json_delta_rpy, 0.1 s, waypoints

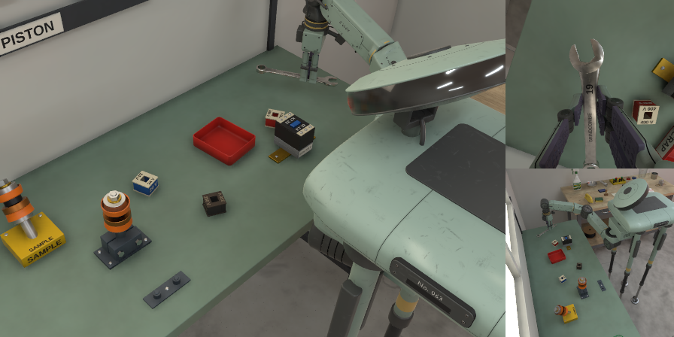R 672 -416 96, -1 1 -100, -50 87 2, 21. Base. Camera -133 660 978, 50 -53 -69, -70 -71 4

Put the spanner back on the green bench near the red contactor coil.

{"arm": {"position": {"x": 9.0, "y": -29.7, "z": -4.3}, "rotation": {"roll": -0.6, "pitch": -0.1, "yaw": -7.2}, "grip": 0.08}, "base": {"forward": 0.0, "left": -0.1, "turn_left": 0.0}}
